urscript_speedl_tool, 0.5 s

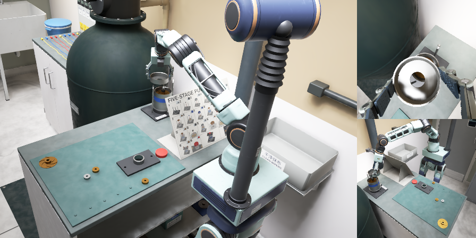R -41 734 1524, -2 91 40, 100 0 5, 99. Base. Camera 974, 5 55 84, 100 -8 0

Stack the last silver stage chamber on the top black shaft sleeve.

speedl(in_tool([0.040, 0.043, 0.056, -0.03, 0.00, 0.05]), a=5)
rq_move(93)
set_base([0.000, 0.000, 0.000])
